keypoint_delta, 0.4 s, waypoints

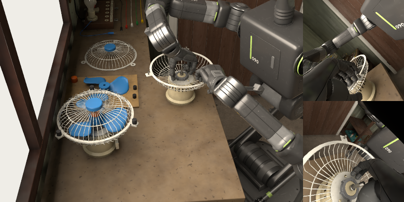R 105 767 1076, 0 100 0, 81 0 58, 61, tips 15 9 124, 23 85 125, 6 85 126, -10 40 66, -21 39 59. L 191 733 959, -17 86 48, 8 50 -86, 25, tips 15 -27 125, 21 -67 125, 4 -67 125, -12 -68 121, -27 -69 109. Base. Camera 1698, -1 64 77, 100 1 0

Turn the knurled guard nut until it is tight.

R499499500521500529479500474t501509500i500493500m500493499l499500500 L500500500500502496499498504t500500500i500500500m500500500r499500500l500500500 B500500500
